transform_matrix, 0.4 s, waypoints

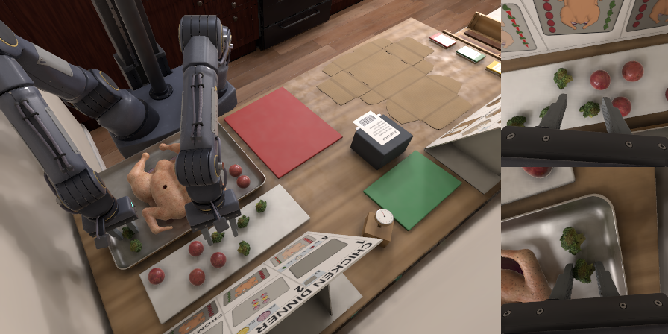R 437 -309 25, 0 0 -100, -18 -98 0, 32. L 613 -113 70, 22 -6 -97, -25 -97 0, 52. Base. Camera 904 -173 742, -50 28 -82, 56 82 -7
right matrix: 0.984 -0.176 -0.003 0.437 -0.176 -0.984 0.003 -0.309 -0.004 -0.003 -1.000 0.025; gripper: 0.032
left matrix: 0.943 -0.254 0.217 0.613 -0.247 -0.967 -0.059 -0.113 0.224 0.002 -0.975 0.070; gripper: 0.052
base: 0.000 0.000 0.000

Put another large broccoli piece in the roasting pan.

right matrix: 0.986 -0.169 0.002 0.436 -0.169 -0.986 0.002 -0.309 0.001 -0.002 -1.000 0.019; gripper: 0.047
left matrix: 0.940 -0.258 0.225 0.638 -0.250 -0.966 -0.064 -0.150 0.234 0.004 -0.972 0.064
base: 0.000 -0.001 0.000
